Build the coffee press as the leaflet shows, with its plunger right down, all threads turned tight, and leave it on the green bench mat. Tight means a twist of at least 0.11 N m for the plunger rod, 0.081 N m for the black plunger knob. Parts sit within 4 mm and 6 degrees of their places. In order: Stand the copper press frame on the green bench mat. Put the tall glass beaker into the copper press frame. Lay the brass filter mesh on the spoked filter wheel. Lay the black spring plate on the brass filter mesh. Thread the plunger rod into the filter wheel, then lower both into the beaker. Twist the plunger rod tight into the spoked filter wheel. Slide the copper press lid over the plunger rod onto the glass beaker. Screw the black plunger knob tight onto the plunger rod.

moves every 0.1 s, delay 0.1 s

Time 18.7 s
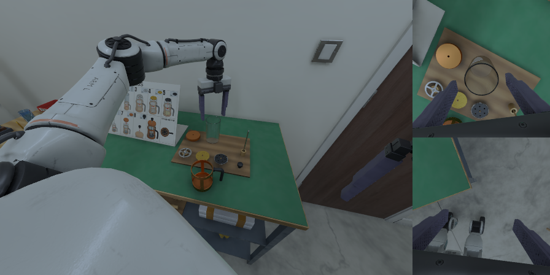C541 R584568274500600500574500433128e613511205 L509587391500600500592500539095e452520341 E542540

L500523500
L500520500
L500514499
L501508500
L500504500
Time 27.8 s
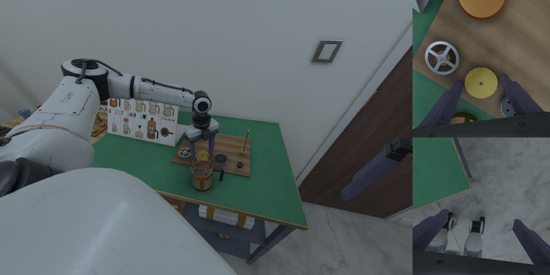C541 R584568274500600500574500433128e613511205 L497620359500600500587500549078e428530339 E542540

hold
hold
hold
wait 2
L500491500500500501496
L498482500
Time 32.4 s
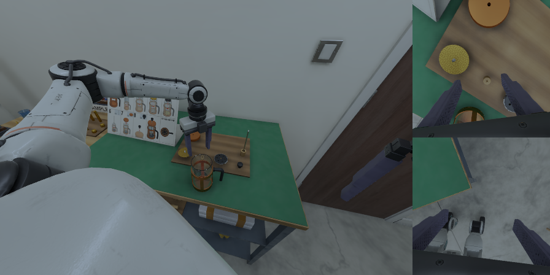C541 R584568274500600500574500433128e613511205 L496612359500600500587500549078e423530337 E542540

L546501488
L537502490
L527502493e523494503
L517500496e514495501
L509499498
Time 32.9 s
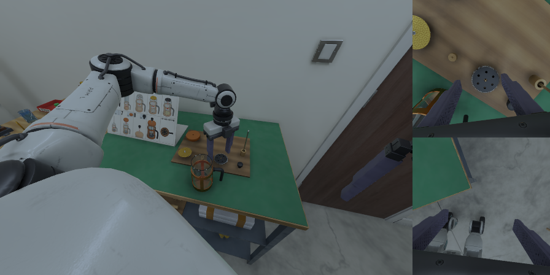C541 R584568274500600500574500433128e613511205 L516613353500600500587500549078e443527342 E542540

L504500499
hold
hold
hold
L500507501
L500513502
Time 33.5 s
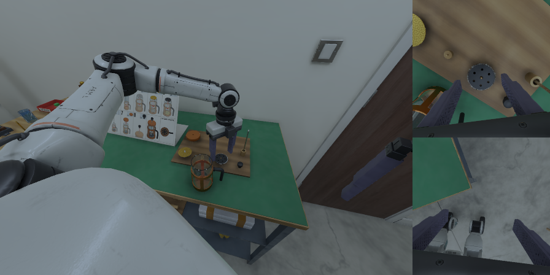C541 R584568274500600500574500433128e613511205 L518612353500600500587500549078e445527343 E542540

L499513502
L499511501
L500508500
L501505500
L500502500
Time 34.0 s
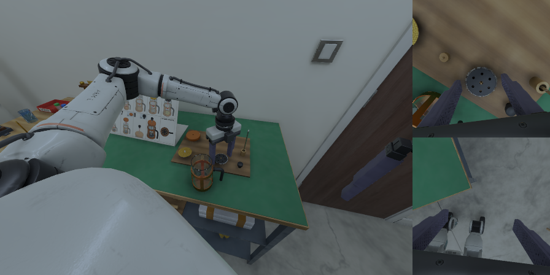C541 R584568274500600500574500433128e613511205 L518618354500600500587500549078e446530343 E542540

hold
L500500500501500500481
L500500500
L500500500500500500500
hold
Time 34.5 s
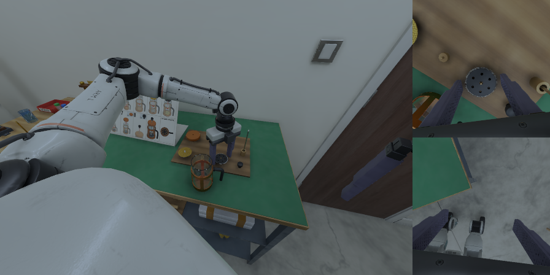C541 R584568274500600500574500433128e613511205 L518619354500600501587500549064e446530343 E542540

hold
hold
L499490500500500500496
L498482500
L492482502
L482487504
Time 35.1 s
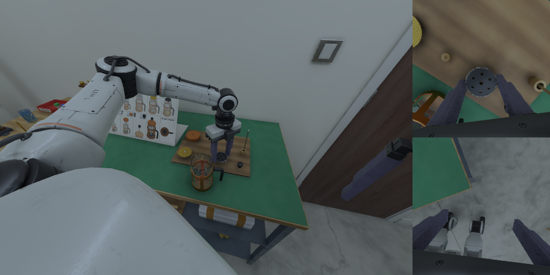C541 R584568274500600500574500433128e613511205 L517615354500600500587499550061e445528343 E542540

L470492508
L459496510e463501492
L453497511e459504489
L453497512e458506486
L453497511
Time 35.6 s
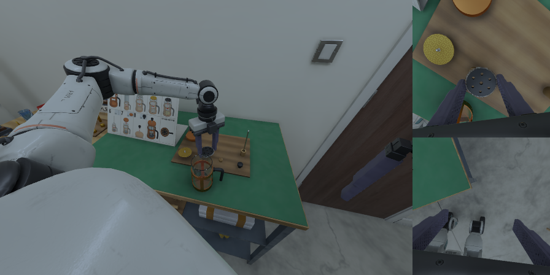C541 R584568274500600500574500433128e613511205 L500611358501600500587499549061e428529339 E542540

L455497511
L464498509
L475499506
L485499504
L492499502
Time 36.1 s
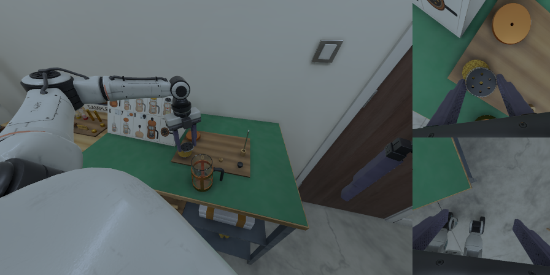C541 R584568274500600500574500433128e613511205 L478609363501600500587499549061e410534331 E542540

L496499501
hold
hold
hold
L501508500
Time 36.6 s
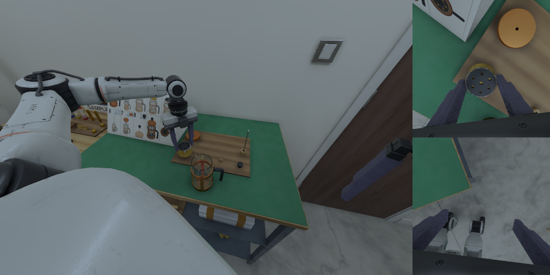C541 R584568274500600500574500433128e613511205 L476609364500600500587500549061e409535330 E542540

L501514500
L500514500
L500511500
L500509500
L500508500
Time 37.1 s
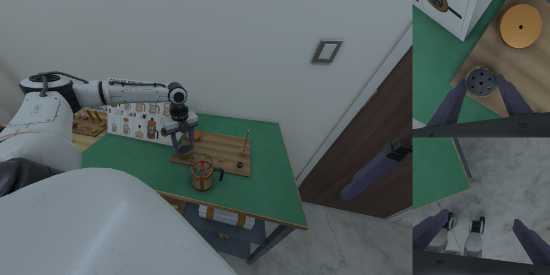C541 R584568274500600500574500433128e613511205 L476615364500600500587500550061e410535330 E542540

L500507500
L500505500500500500517
hold
hold
L500500500
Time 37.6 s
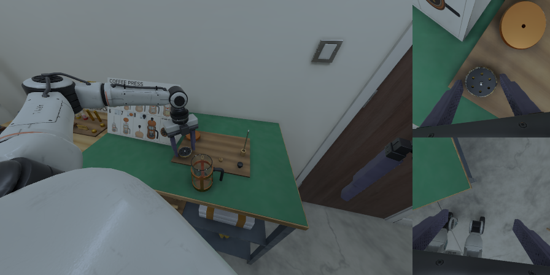C541 R584568274500600500574500433128e613511205 L476618364500600500587500550078e410536331 E542540

hold
hold
L500488500500497500500
L501473500500494500500
L506460500500492500500
L512453500500491500496e508487504
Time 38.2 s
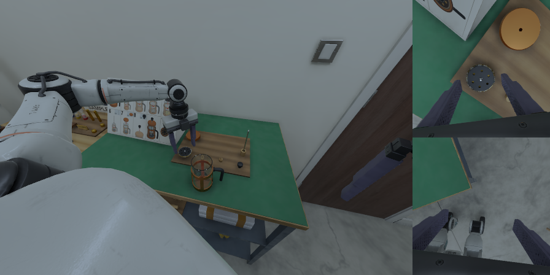C541 R584568274500600500574500433128e613511205 L477610364500600500584500555078e409535330 E542540

L524453500500490500500e518479509
L534460500500489500500
L544471499500489501496
L550481499500490500500
L553488499500490500496
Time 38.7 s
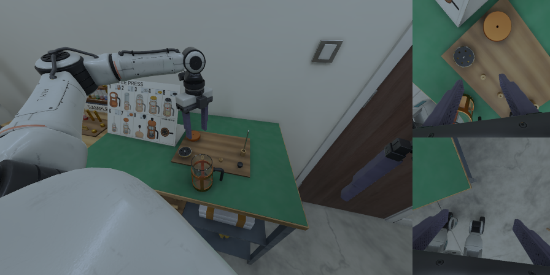C541 R584568274500600500574500433128e613511205 L494589364500600501571500570070e422525336 E542540

L554491500500490500500
L555493499500490499496
L555493499500490499500e552489503
L555492500500490499496e553489499
L553492500501490499500e553493496
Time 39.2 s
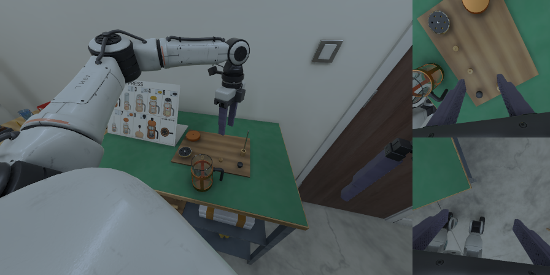C541 R584568274500600500574500433128e613511205 L524584363499600500556501583058e450518341 E542540

L545494500501491499496e545497494
L535495500501493499500
L522497500500496499496
L512498500
L505499501501501500496
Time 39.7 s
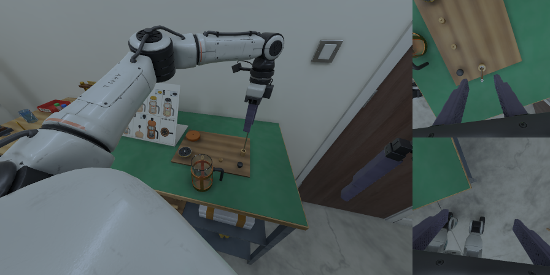C541 R584568274500600500574500433128e613511205 L544581363500600500545500589050e472516338 E542540

L501500500501501500500
L500500500500500500496
hold
L500500500500500500496
hold
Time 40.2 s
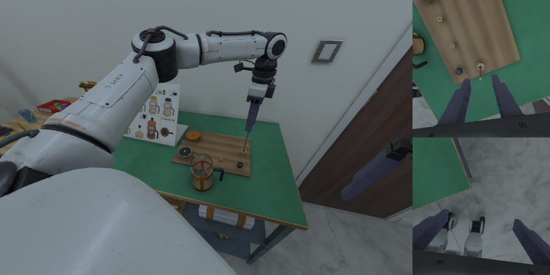C541 R584568274500600500574500433128e613511205 L545581363500600500546500589038e474516338 E542540

L499500500500500500496
hold
L500501500500500500494
L500509500
L499518499500500499495
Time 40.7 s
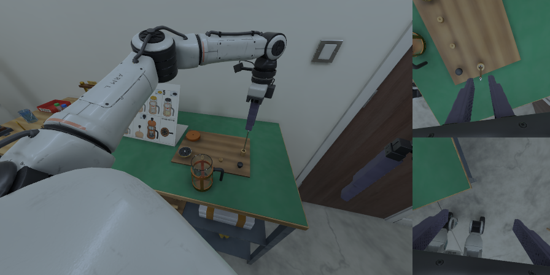C541 R584568274500600500574500433128e613511205 L544582363500600500546500589028e474516338 E542540

L499527500
L499531500500500500500
L500528500e501509502
L500522500500500500497
L500514500
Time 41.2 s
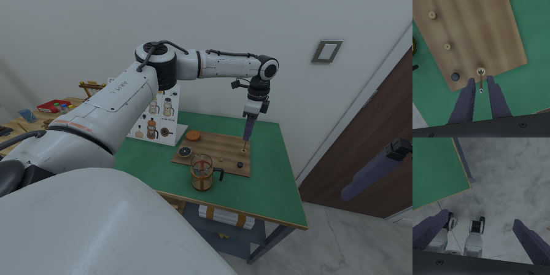C541 R584568274500600500574500433128e613511205 L544596363500600500546500589020e473522339 E542540

L500508500
L500503500
L500501500
hold
L500500500500500500480
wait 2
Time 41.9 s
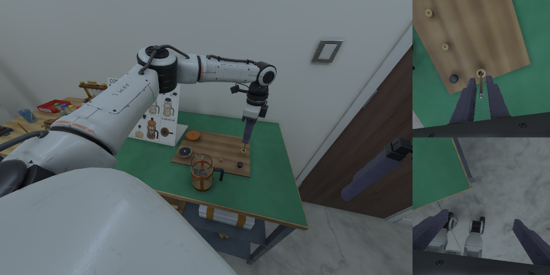C541 R584568274500600500574500433128e613511205 L544599363500600500546500589020e473523340 E542540

hold
hold
hold
hold
hold
L500488500500497500500
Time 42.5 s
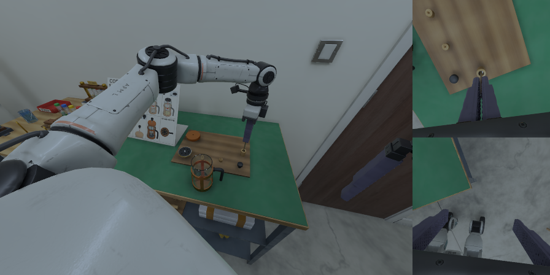C541 R584568274500600500574500433128e613511205 L544599363500600500546500589004e473523340 E542540

L499476500500494500500
L497472500500492500500
L491475500500491500500
L476484501500490500500
L462494500500490500500e461491504
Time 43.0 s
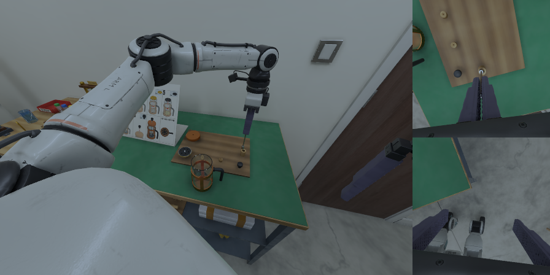C541 R584568274500600500574500433128e613511205 L541587363500600500534499594004e470519339 E542540

L452499501500489500500
L448499501499489500500
L446499500499490501500
L446499501499490501500
L446499501499489501500
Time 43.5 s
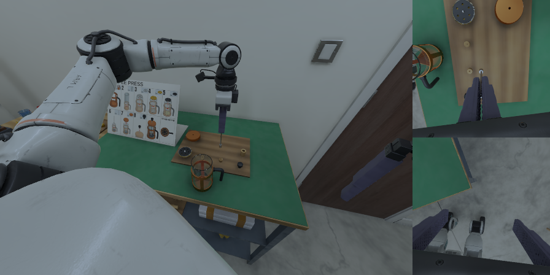C541 R584568274500600500574500433128e613511205 L514587363501600501514499599004e444518340 E542540

L446499501500489501500
L446499500500490501500
L448499500500490501500e457513484
L456499501499491501500
L466499501499494501500
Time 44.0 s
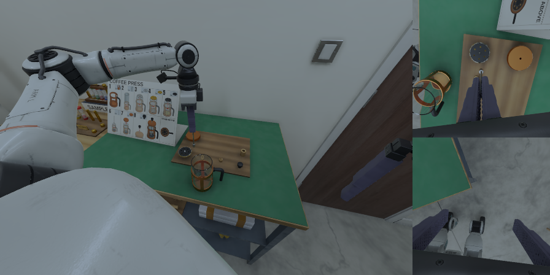C541 R584568274500600500574500433128e613511205 L485586363501600501494499600004e418525334 E542540

L478500501500497501500
L488500500
L495499500
hold
hold
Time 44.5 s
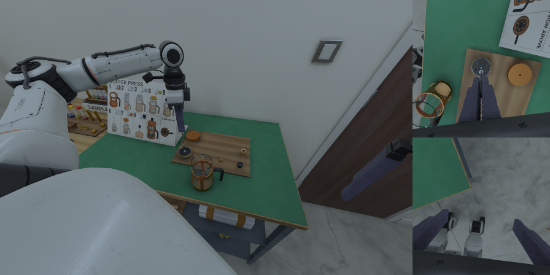C541 R584568274500600500574500433128e613511205 L476586364500600500490500599004e410529330 E542540

hold
L500509500
L500517499
L500516499
L500511500
L500509500
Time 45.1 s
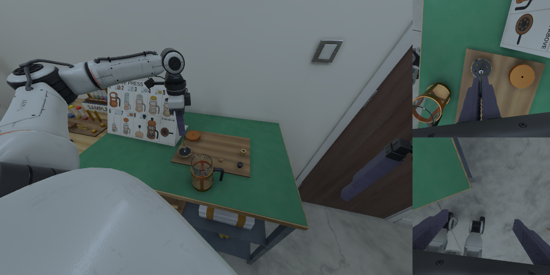C541 R584568274500600500574500433128e613511205 L476591363500600500490500599004e409530330 E542540

L500507500500503500500
L500505500500523500500
L500505500500544500500
L500505500500553500500
L500505500499554500500e499499499
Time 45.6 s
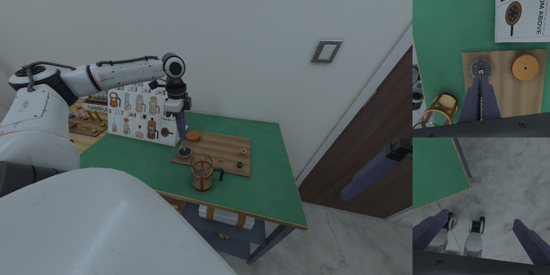C541 R584568274500600500574500433128e613511206 L476593364500600501523499597004e409531330 E542540

L500505500499555500500e499498499
L500505500499555500500e498501499
L500505500499555500500e499503500
L500505500499555499500e500502500
L500505500499555500500e498501499
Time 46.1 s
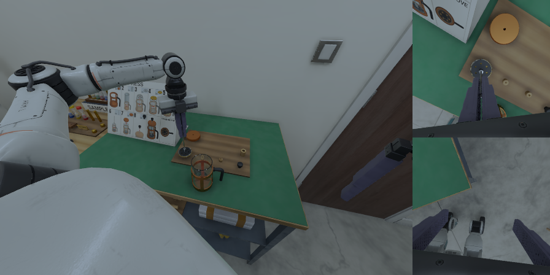C541 R584568274500600500574500433128e613511206 L476593364500600501595500531004e409531330 E542540

L500505500500555500500e500501500
L500505499500556500500e500501500
L500505500499556500500e500500500
L500505500499555500500
L500505500499555500500
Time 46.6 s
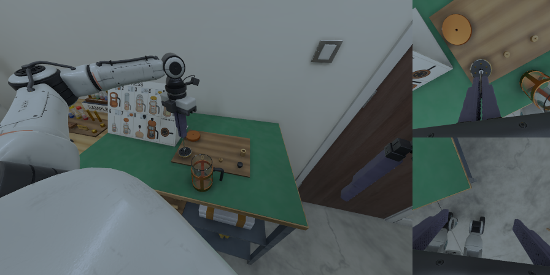C541 R584568274500600500574500433128e613511206 L476593364500600500575500434004e409531330 E542540

L499505499500555500500
L499505499500555500500
L499505500499555500500
L500505500499555500500e500500500
L500505500499555500500e500499500
